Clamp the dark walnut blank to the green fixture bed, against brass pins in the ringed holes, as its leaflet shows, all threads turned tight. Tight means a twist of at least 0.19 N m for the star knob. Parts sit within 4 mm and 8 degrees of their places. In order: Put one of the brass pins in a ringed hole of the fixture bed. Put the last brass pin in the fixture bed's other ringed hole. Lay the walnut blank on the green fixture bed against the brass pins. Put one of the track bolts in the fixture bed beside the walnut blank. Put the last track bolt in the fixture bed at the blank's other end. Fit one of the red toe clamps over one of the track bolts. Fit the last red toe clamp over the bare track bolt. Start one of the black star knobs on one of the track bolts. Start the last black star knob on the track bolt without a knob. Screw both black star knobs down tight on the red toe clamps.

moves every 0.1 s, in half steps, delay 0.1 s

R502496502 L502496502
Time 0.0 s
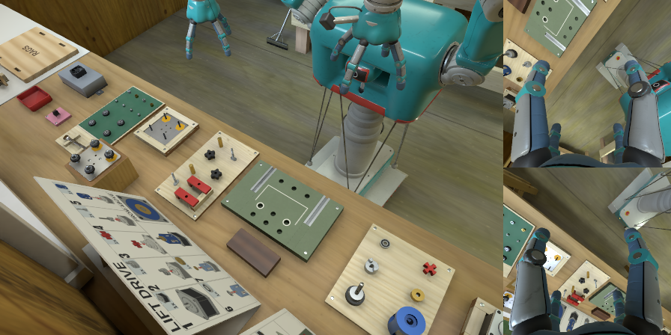C553 R463625453499600499573500431126t500427623i572500623m500572623r428500623e487587520 L550603385500600500427500569126t500573623i573500623m500427623r427500623e614578406

B503500505
B509500517
B517501534
R500500496 L502500498 B525502550
R500500494 B531503560
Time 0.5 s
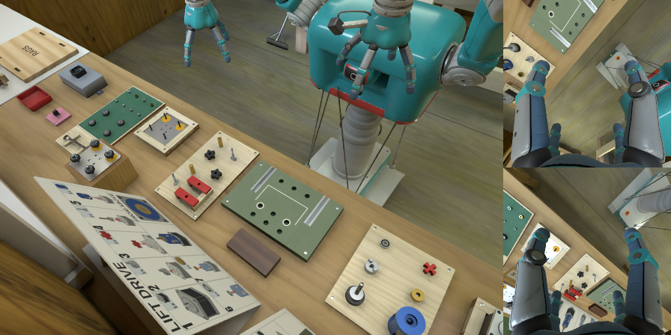C553 R462625441499600499577500436126t500427623i572500623m500572623r428500623e484587512 L554603379500600500423500564126t500573623i573500623m500427623r427500623e615578404

L502500496 B535505563
R502498498 B536507558
B534509547
B530511534
L498496504 B524513521
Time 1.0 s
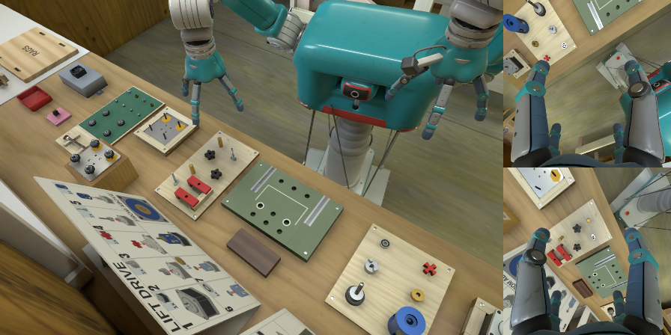C553 R469626391500600500592500460126t500427623i572500623m500572623r428500623e471588466 L575603356500600500408500540126t500573623i573500623m500427623r427500623e627577398

R500496506 B517514506
R499494508 L498494506 B509516488
L499494508 B512516475
R499496508 B524514470
L503502488 B540512448
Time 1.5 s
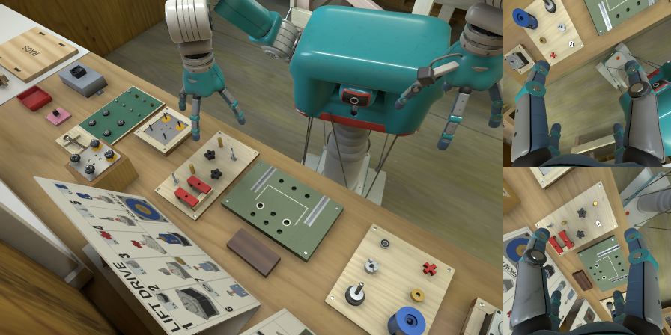C553 R470624381500600498593500464126t500427623i572500623m500572623r428500623e468587452 L576602351500600499407500537126t500573623i573500623m500427623r427500623e628578394

R493506492 L493506486 B551510424
L490498503 B556508412
B556504413
R502496500 B551502421
B541500437
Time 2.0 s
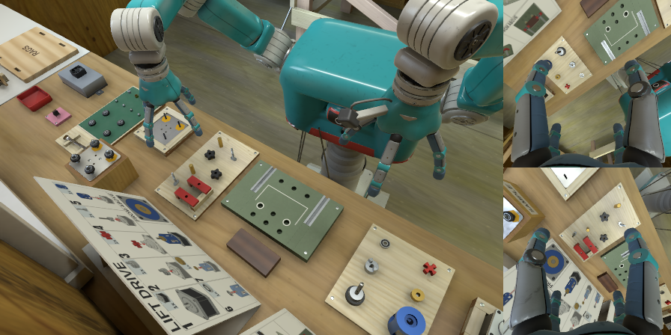C553 R445625380499600499584500446126t500427623i572500623m500572623r428500623e457588449 L544603329500600500416500554126t500573623i573500623m500427623r427500623e605578365

B526499460
R508492503
L509492507
R504496500 L506496502
hold
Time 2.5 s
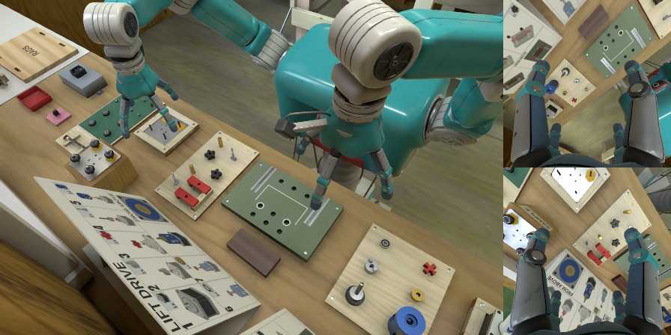C553 R435625384499600499579500439126t500427623i572500623m500572623r428500623e453587453 L529603325500600500421500562126t500573623i573500623m500427623r427500623e590578351

hold
hold
hold
hold
hold
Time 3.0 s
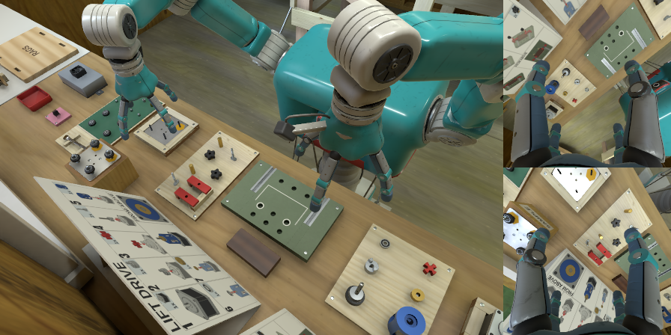C553 R435625384499600499579500439126t500427623i572500623m500572623r428500623e453588452 L528603324500600500421500562126t500573623i573500623m500427623r427500623e590578351

hold
Li501500500r499500500 B500500500
Li507500497r493500497
Li513500493r487500493
Li519500488r481500488
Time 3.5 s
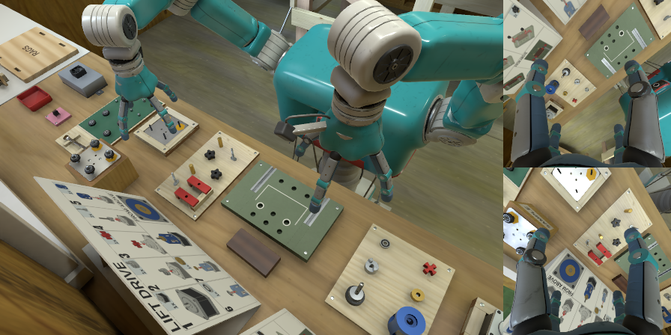C553 R435625384499600499579500439126t500427623i572500623m500572623r428500623e453588452 L528603324500600500421500561126t500573623i577500622m500427623r423500622e590578351

hold
Li511500492r489500492
Li506500495r494500495
hold
hold
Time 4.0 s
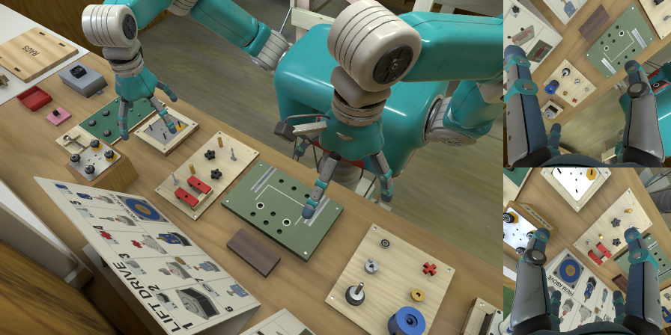C553 R435625384499600499579500439126t500427623i572500623m500572623r428500623e453588452 L528603324500600500421500561126t500573623i596500609m500427623r405500609e590578351

R508500503500494500500t500507500i493500500m500493500r507500500 L494504502500492500500t500493500m500508500
R517504509500484500500t500512500i488500500m500488500r512500500e489506513 L486512503500482500500t500488500m500512500
R531512514500468500500t500511500i489500500m500489500r511500500e482512523 L470528502500468500500t500489500m500511500e483514487
R544518521500456500500t500509499i490500499m500490499r510500499 L454540501500452500500t500491499m500510499e472526476
R558524524500442500500t500506500i490500500m500490500r510500500 L440558502500434500500t500494500m500511500e458530477
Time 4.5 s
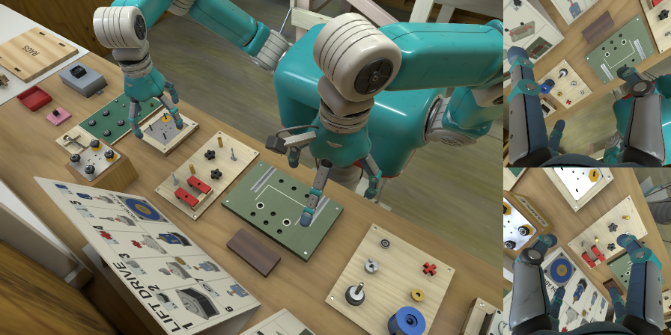C553 R439628386499600500588500453108t500439623i560500624m500560624r440500624e451589455 L523608324501600500412500547108t500561623i594500611m500439623r406500611e587579350

R568528529500432498500t500505500i490500500m500490500r510500500 L428568503500418500500t500495500m500511500
R564526529500436498500t500505500i495500500m500495500r505500500 L420576506500412500500t500495500m500512500e436538497
R552522522500446500500t500506500i496500500m500496500r504500500 L416578504498408502500t500494500m500511500e430544499
R537514515500462500500t500499500i495500500m500495500r505500500 L418580502498408502500t500492500m500505500e426550505
R523508510502478500500t500507500i481500498m500481498r519500498 L420580504500410500500t500492500m500504500e424562506
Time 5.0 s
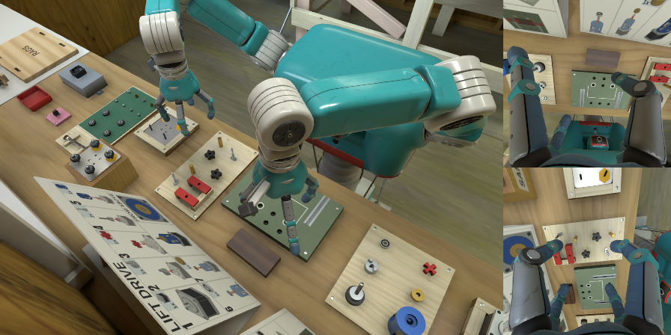C553 R455635391499600500600501505088t500448623i550500623m500550623r450500623e448591463 L503628324500600500404500472082t500551623i594500611m500456623r406500611e572589347

R511502507t500503500i499500500m500499500r501500500 L430588505500422500500t500492500e438560499
R504498502500498500500t500509499i493500499m500493499r507500499 L444598502500438502500t500502500m500505499e458550495
Rt500500499i508500500m500508500r492500500 L466602503500460502500t500492499i500500499m500517497r500500499e477534492
R502496502t500499500 L482600503500478500500t500497500i502500498m500503500r498500498e491526483
L492588503500490500500t500488498i501500499m500509498r499500499e500524476
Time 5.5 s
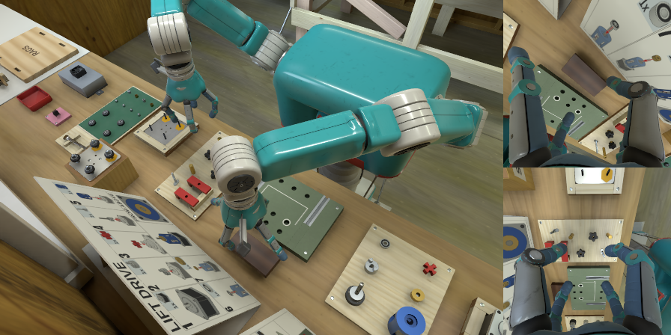C553 R456636392499600500599501512077t500453623i544500623m500544623r456500623e448591464 L488654325500600500434500425063t500542623i593500612m500466622r407500612e558603347

L498572500t500501500i503500497m500492501r497500497
Ri502500500m500502500r498500500 L500552500t500502500
L502532502t500504501
L502514502i506500495r494500495
hold
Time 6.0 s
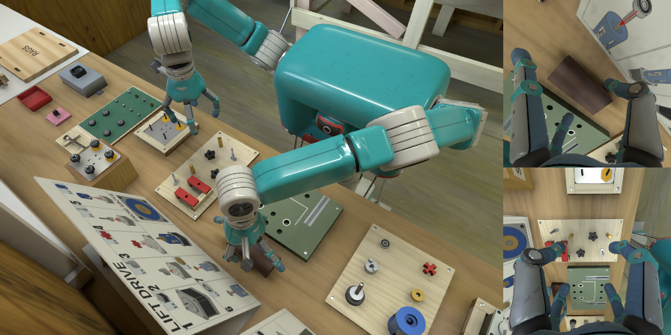C553 R457636392499600500599501511084t500452623i548500623m500548623r452500623e448591464 L487670325500600500436500423068t500541623i592500612m500460623r408500612e557607342

Li503500497r497500497
Li502500498r498500498
hold
Li502500498r498500498
L500494502i503500497r497500497
